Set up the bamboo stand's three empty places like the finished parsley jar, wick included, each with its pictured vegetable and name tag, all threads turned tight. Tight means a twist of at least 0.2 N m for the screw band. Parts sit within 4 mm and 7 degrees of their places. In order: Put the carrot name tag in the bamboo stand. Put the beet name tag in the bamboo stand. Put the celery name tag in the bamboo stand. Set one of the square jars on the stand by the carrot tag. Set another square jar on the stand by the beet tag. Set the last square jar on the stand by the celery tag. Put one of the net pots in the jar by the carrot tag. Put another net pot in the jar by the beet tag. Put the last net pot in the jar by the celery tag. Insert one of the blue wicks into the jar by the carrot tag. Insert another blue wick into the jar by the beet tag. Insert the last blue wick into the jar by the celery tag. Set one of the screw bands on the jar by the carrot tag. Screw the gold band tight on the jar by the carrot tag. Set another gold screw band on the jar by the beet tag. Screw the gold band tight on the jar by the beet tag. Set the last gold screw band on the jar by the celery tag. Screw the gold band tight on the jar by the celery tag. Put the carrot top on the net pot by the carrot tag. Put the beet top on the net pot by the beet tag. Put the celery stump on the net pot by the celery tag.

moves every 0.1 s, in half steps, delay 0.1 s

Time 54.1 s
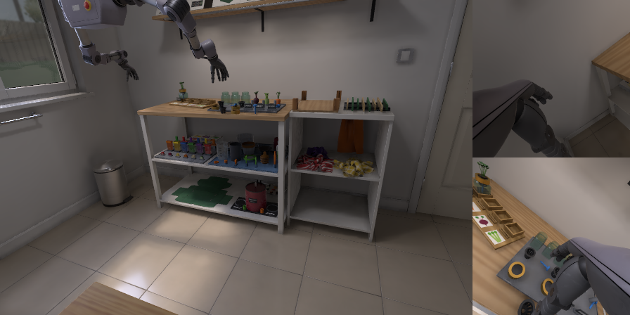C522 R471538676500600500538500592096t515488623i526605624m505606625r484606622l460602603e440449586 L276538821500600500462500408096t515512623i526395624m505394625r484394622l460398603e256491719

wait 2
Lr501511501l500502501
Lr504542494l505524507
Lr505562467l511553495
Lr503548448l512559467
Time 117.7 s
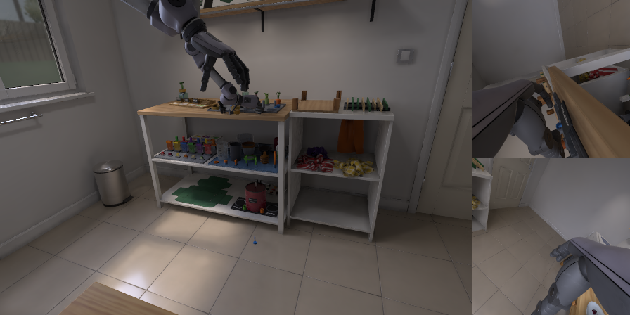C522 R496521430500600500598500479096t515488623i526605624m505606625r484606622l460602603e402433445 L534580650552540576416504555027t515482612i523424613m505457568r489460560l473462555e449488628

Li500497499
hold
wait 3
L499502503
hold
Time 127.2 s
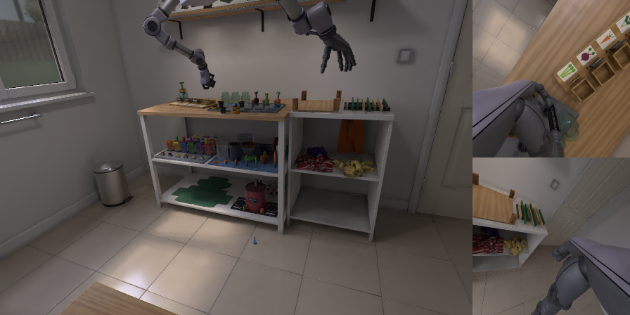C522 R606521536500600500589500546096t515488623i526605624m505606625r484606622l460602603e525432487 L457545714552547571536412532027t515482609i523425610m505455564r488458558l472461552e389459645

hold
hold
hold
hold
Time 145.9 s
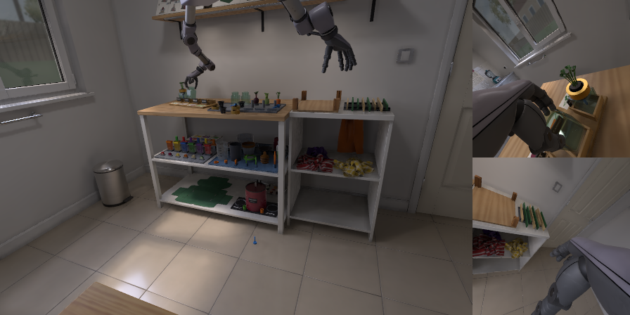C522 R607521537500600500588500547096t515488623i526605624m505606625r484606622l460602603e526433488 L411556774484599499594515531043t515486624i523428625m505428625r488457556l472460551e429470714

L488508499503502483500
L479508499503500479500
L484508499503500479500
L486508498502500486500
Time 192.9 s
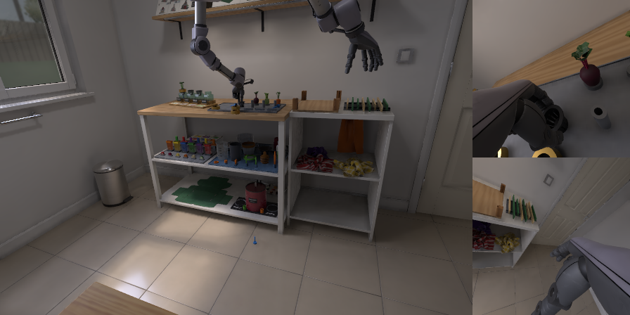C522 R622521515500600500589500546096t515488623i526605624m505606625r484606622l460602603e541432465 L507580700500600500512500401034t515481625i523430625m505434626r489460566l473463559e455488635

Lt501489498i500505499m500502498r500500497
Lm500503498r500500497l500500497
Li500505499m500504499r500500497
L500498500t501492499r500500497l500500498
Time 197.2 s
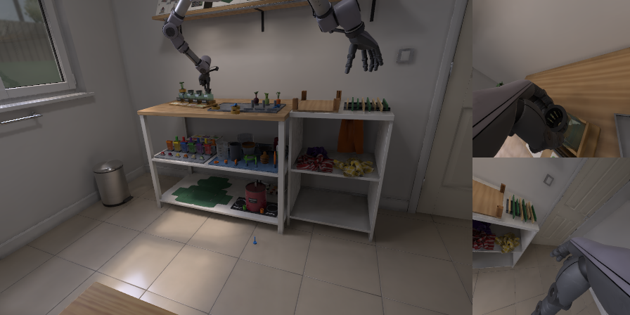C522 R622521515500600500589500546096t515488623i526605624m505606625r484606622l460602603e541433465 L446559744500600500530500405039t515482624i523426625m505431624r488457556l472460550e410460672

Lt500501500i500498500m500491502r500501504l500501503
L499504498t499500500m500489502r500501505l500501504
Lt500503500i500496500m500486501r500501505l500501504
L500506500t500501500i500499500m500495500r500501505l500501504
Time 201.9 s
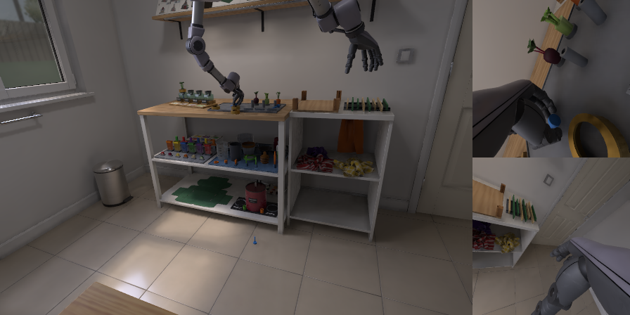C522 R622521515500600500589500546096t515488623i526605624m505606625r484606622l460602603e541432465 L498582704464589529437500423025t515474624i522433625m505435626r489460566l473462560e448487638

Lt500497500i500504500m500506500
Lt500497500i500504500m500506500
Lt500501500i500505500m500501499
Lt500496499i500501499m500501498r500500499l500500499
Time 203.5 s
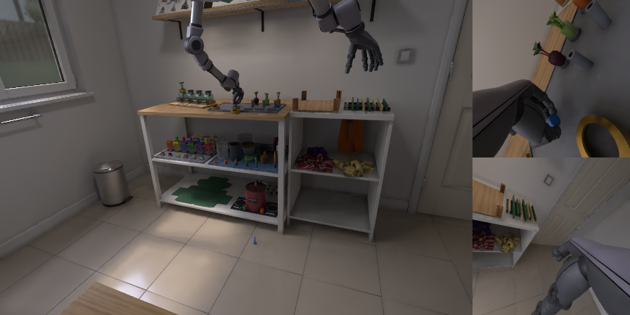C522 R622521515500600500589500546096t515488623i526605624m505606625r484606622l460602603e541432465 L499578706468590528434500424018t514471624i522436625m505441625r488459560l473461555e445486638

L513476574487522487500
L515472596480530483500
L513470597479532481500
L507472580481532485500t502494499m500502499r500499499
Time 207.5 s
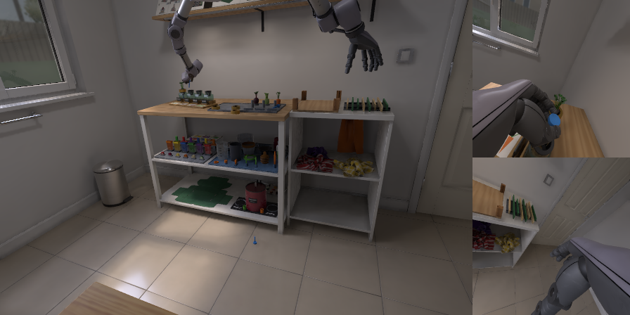C522 R622521515500600500589500546096t515488623i526605624m505606625r484606622l460602603e541432465 L408543773503559581600500496017t514471624i522436626m505441626r488458558l472461553e415462677

L500500500
hold
hold
L508496489503498496500
L516492478507496492500
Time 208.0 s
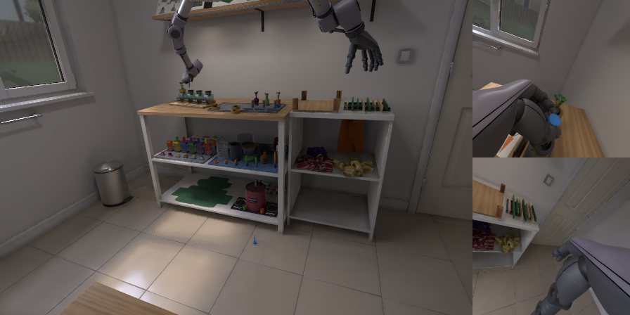C522 R622521515500600500589500546096t515488623i526605624m505606625r484606622l460602603e541432465 L407543773503559581600500496017t514471624i522436626m505441626r488458559l472461553e415462677

L526486467510496488500
L530484462512494487500
L528486466510494488500
L522490473509496491500t502494498m500501499
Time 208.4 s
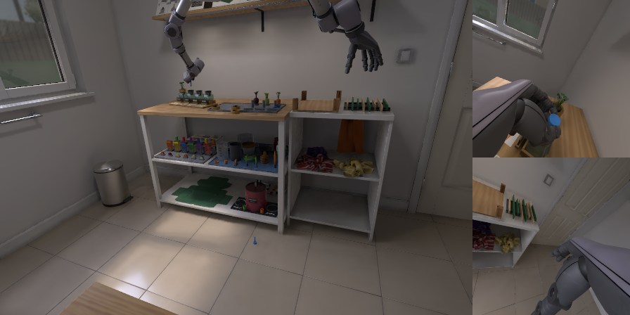C522 R622521515500600500589500546096t515488623i526605624m505606625r484606622l460602603e541433465 L413540766505553585600492500017t514471624i522436626m505441626r488458559l472461553e410460674

L513492487
Lt502495499
L501500502r500500501
Ll500501501
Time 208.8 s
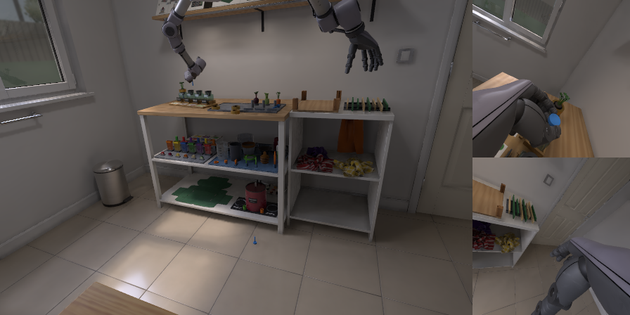C522 R622521515500600500589500546096t515488623i526605624m505606625r484606622l460602603e541433465 L415539763505550587599489501017t515471624i522436626m505441625r488458559l472461553e409459673

B500501500
B498510500
B494524500
B491537500
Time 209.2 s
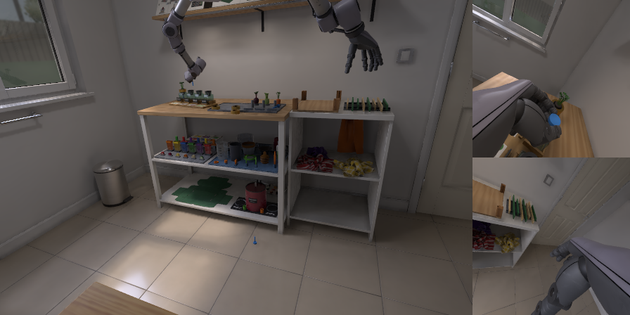C522 R622521515500600500589500546096t515488623i526605624m505606625r484606622l460602603e540432466 L415539764505550586599489500017t515471624i522436626m505441625r488458560l473461554e409459674

B491540500
B493532500
B496515500
hold
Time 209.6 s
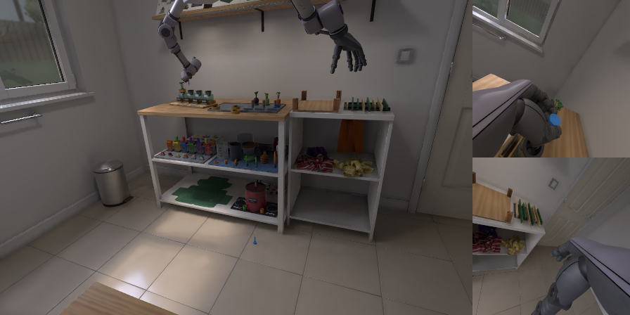C522 R611522528500600500589500546096t515488623i526605624m505606625r484606622l460602603e529433479 L404538777505550587599489500017t515471624i522436626m505441625r488458560l473461554e398459686

hold
hold
hold
hold
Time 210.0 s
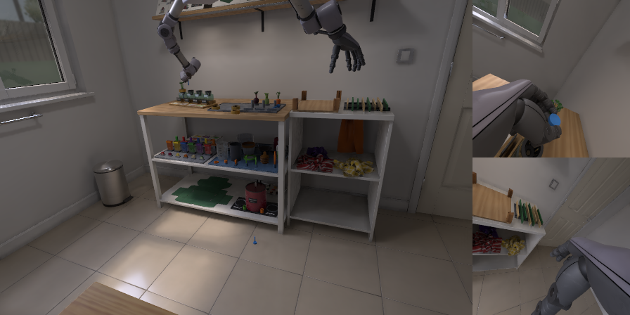C522 R611521527500600500589500546096t515488623i526605624m505606625r484606622l460602603e530433478 L404539776505550587599489500017t515471624i522436626m505441625r488458560l473461554e399459685

L507510492503498496500
L513518487504498496500
L519526479505498493500
L516522483505498493500
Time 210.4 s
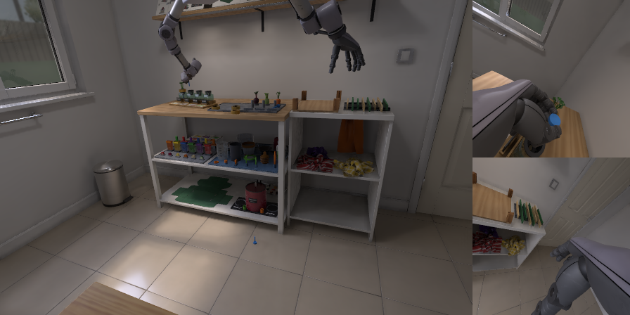C522 R611521527500600500589500546096t515488623i526605624m505606625r484606622l460602603e530433478 L406541774505548588599487501017t515471624i522436626m505441625r488458560l473461554e400461684

L510514488
hold
hold
hold
hold
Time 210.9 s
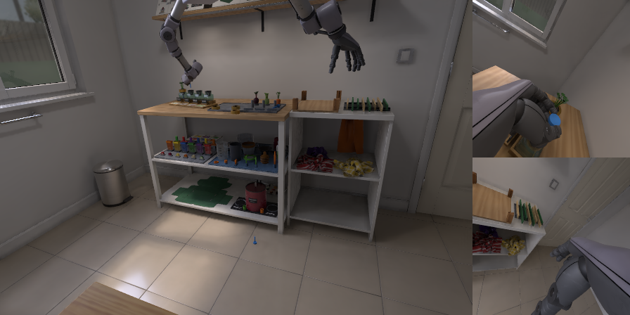C522 R611521527500600500589500546096t515488623i526605624m505606625r484606622l460602603e530433478 L408544772506546588599484502017t515471624i522436626m505441625r488458560l473461554e402465681

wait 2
L498508501505498502500
L498518501509498504500
L499532498506500504500
L499540498
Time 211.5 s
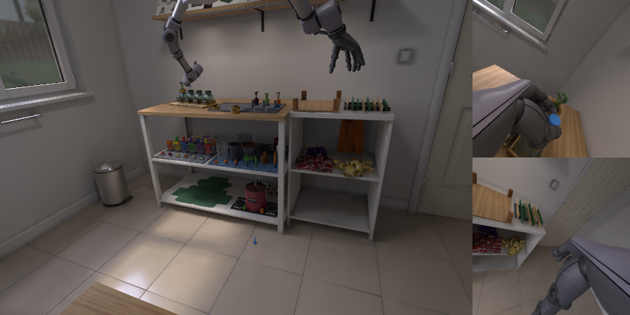C522 R611521527500600500589500546096t515488623i526605624m505606625r484606622l460602603e530433478 L408546773504543590599486502017t515471624i522436626m505441625r488458560l473461554e405467681

L499540498
L502536499
L500530500
L500522500t500496499i500504499
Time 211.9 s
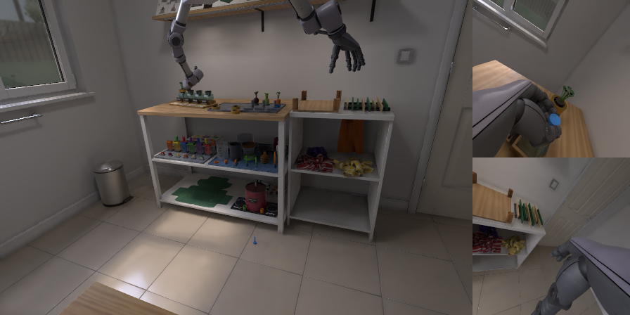C522 R611521527500600500589500546096t515488623i526605624m505606625r484606622l460602603e530433478 L408554773505543590599486501017t515471624i522436626m505441625r488458560l473461554e414474680

L500514500t500499500i500501500
Lt500501500i500499500m500499500
hold
Lt500501500i500499500m500498500
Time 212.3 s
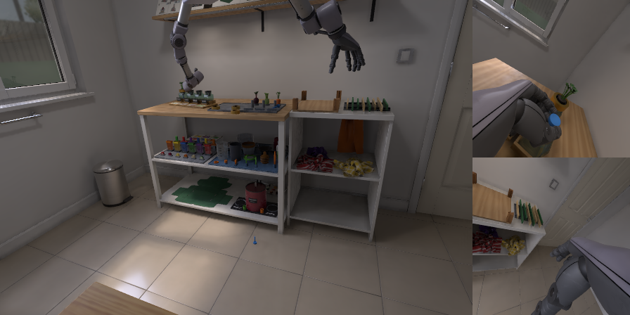C522 R611521527500600500589500546096t515488623i526605624m505606625r484606622l460602603e530433478 L408556772505543590599486501019t515472624i522435626m505441625r488458560l473461554e416475680

Li500499500
Lt500503500i500497500m500497500
Lt500506500i501494500m500492500r500501502l500500502
Lt500505500i500495500m500491500r500501504l500501503
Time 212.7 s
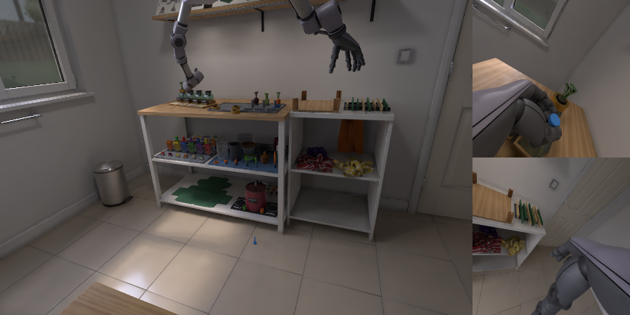C522 R611521527500600500589500546096t515488623i526605624m505606625r484606622l460602603e530432478 L408556773505543590599486501024t515474624i522433626m505438625r488458560l473462554e416475680

Lt500502500i500498500m500493500r500501505l500501504
hold
Lr500501502l500500502
hold
Lt500499500r500500501l500500501
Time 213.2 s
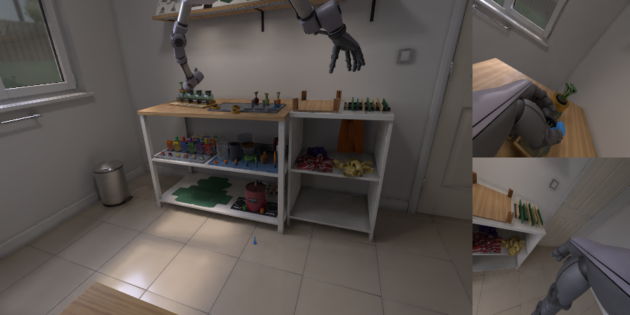C522 R611521527500600500589500546096t515488623i526605624m505606625r484606622l460602603e530432478 L408556773505543590599486501033t515477624i523429626m505430625r489460566l473462559e416475680

L500498500
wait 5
L501500497
hold
hold
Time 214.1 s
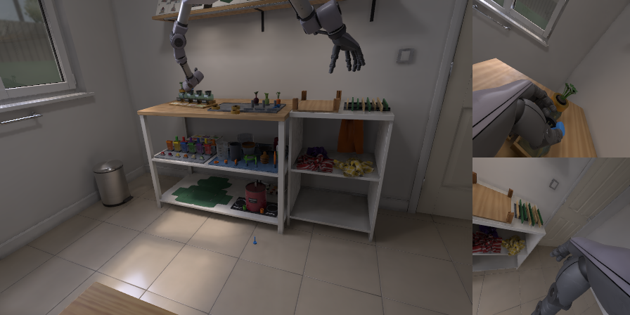C522 R611521527500600500589500546096t515488623i526605624m505606625r484606622l460602603e530432478 L408556772505543590599486501032t515477624i523429626m505430625r489460566l473462559e416475680

hold
L502484499500498500500
L506470495497492499500t500501500i500499499m500499500
L513472487491482496500t500502500i500498499m500498500
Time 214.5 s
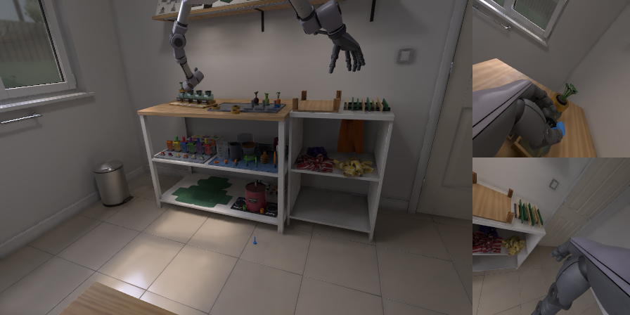C522 R611521527500600500589500546096t515488623i526605624m505606625r484606622l460602603e530433478 L408555772504543590599486502032t515477624i523429626m505430625r489460566l473462559e414474680

L525486478487470491500i500498500
L537492468483454484500
L546494459478442480500
L553496453478434473500
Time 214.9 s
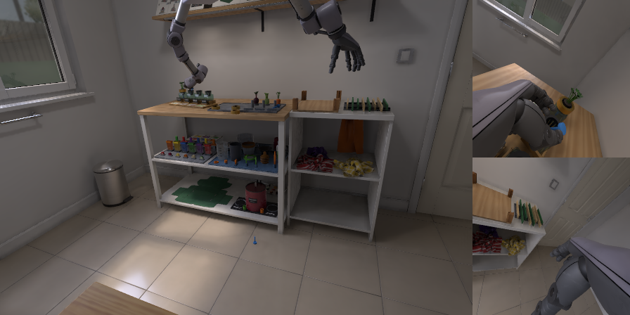C522 R611521527500600500589500546096t515488623i526605624m505606625r484606622l460602603e530433478 L413551766486553584593479529036t515478624i523427626m505428625r489460566l473462559e413473681

L554496452480432470500
L554496452486432467500
L553496455490432467500
L552496460494430467500
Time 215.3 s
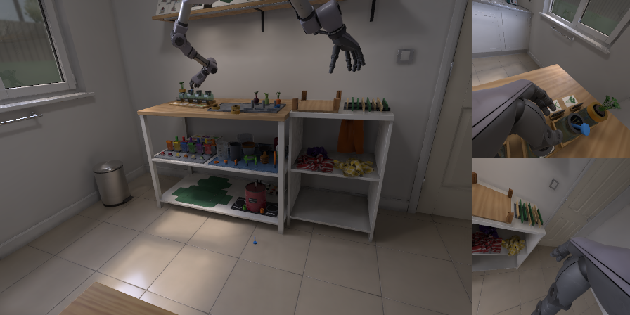C522 R611521527500600500589500546096t515488623i526605624m505606625r484606622l460602603e530433478 L422551757466566567569469566036t515478624i523427626m505428625r489460566l473462559e416472687

L551494468500428469500
L549496473503426471500
L547498474507426474500
L548498476512428476500
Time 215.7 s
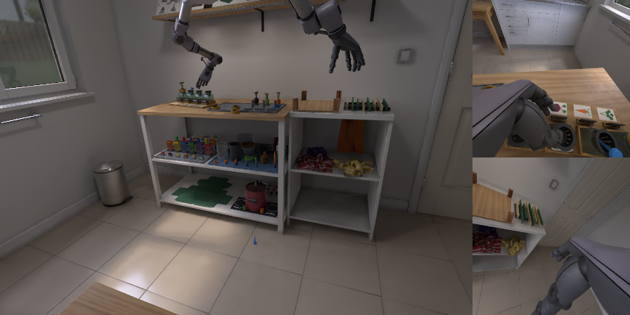C522 R611521527500600500589500546096t515488623i526605624m505606625r484606622l460602603e530432478 L432550748454576546521459589036t515478624i523427626m505428625r489460566l473462559e416468696

L546496477516428478500
L546498481517426480500
L545498491517424485500
L544498502515422490500
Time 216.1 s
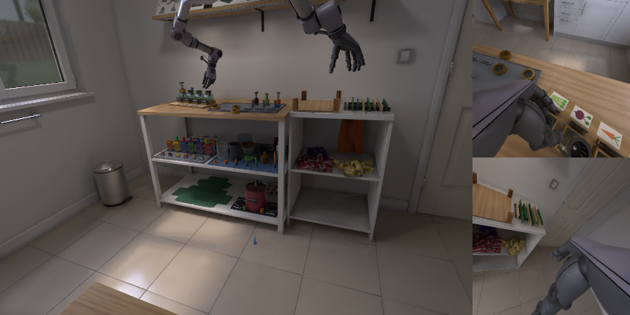C522 R611521527500600500589500546096t515488623i526605624m505606625r484606622l460602603e530432478 L441550743447580529471451582036t515478624i523427626m505428625r489460566l473462559e413461701

L540498513513422495500
L541500519513420498500
L539498520513420498500
L538498526511420499500
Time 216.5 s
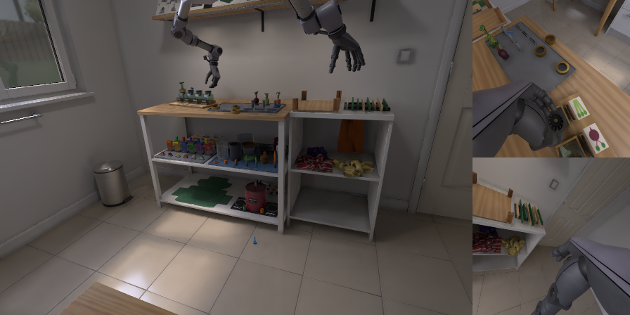C522 R611521527500600500589500546096t515488623i526605624m505606625r484606622l460602603e530432478 L450550743441580505431446548036t515478624i523427626m505428625r489460566l473462559e414459705

L534498532510420502500
L528498542505418502500
L522498552504416498500
L519498560503416496500
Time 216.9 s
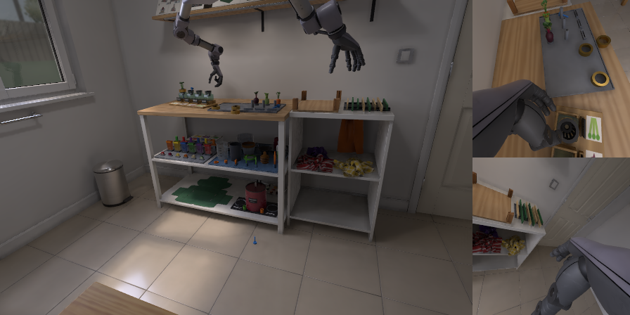C522 R611521527500600500589500546096t515488623i526605624m505606625r484606622l460602603e530432478 L458549750448580472418444492036t515478624i523427626m505428625r489460566l473462559e418458709

L516498562503414496500
L512498563504412494500
L501496564505414493500
L495496570507414492500
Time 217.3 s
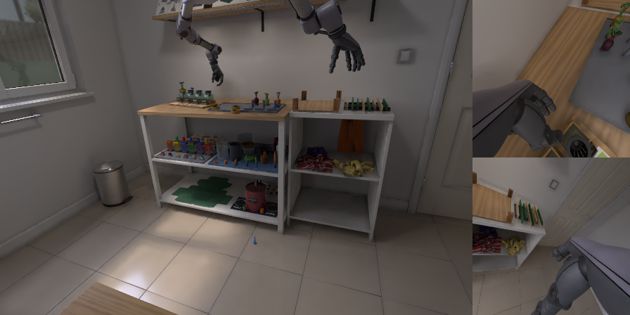C522 R611521527500600500589500546096t515488623i526605624m505606625r484606622l460602603e530432478 L461549760472582451432446450036t515478624i523427626m505428625r489460566l473462559e420457712

L488496573510414493500
L483498569512416494500
L476498564514422497500
L464498557519424502500
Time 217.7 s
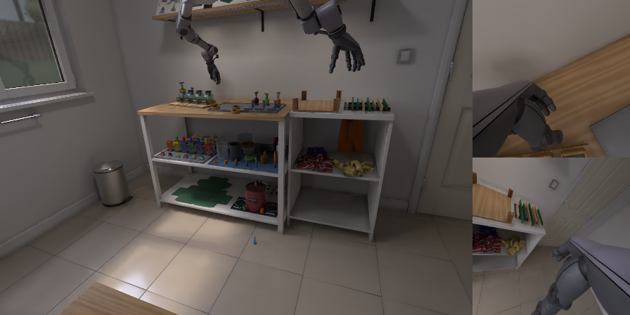C522 R611521527500600500589500546096t515488623i526605624m505606625r484606622l460602603e530432478 L461548775508586449472453416036t515478624i523427626m505428625r489460566l473462559e419454714

L456496549522430507500
L449498537520440512500
L449498528517446516500
L439498513514454524500
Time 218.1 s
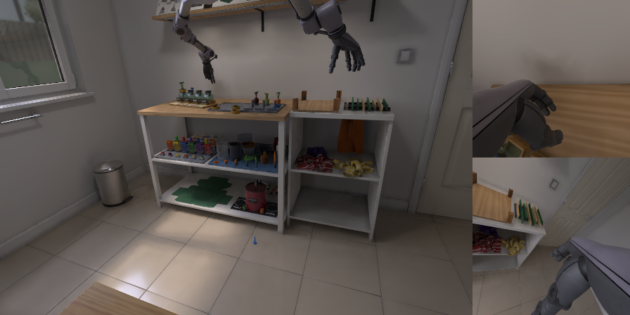C522 R611521527500600500589500546096t515488623i526605624m505606625r484606622l460602603e530432478 L453547786525592470519465408036t515478624i523427626m505428625r489460566l473462559e415453712

L425496502510458533500
L404498488506456542500
L392498476500456549500
L387502463493464553500
